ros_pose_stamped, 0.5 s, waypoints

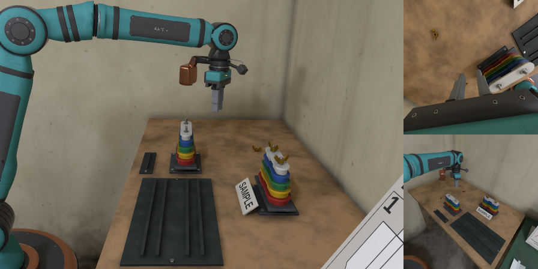R 705 330 174, -1 0 -100, -24 -97 1, 25. Camera 830 -779 465, -15 93 -33, 99 17 3
pose: {position: {x: 0.7048, y: 0.3296, z: 0.1742}, orientation: {x: 0.993, y: -0.119, z: -0.003, w: 0.003}}
gripper: {position: 0.0247}

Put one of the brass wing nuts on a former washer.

pose: {position: {x: 0.8479, y: 0.4070, z: 0.0495}, orientation: {x: 0.968, y: -0.251, z: -0.001, w: -0.001}}
